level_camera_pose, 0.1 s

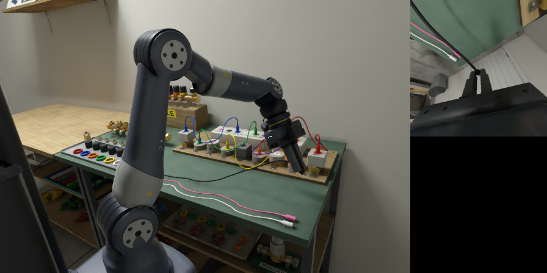R 231 369 655, 31 86 -39, 79 -1 61, 11. Base. Camera 1362, -3 37 93, 100 8 0
R558592414531586461579499561011 B500500500

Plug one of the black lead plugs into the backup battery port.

R558587420517594471587499549000
